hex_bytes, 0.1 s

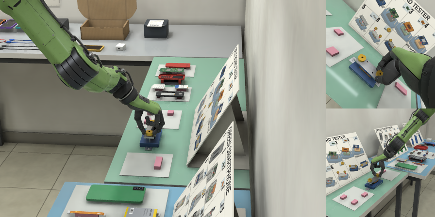R -59 813 1597, 3 100 0, 99 -3 10, 16, tips 15 27 124, 23 57 125, 6 60 125, -10 40 62. Base. Camera 869, -1 42 91, 100 2 0

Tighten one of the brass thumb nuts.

7FB7FD7FA7F17FC947FC08008008008008008008008008008008017E9800800800
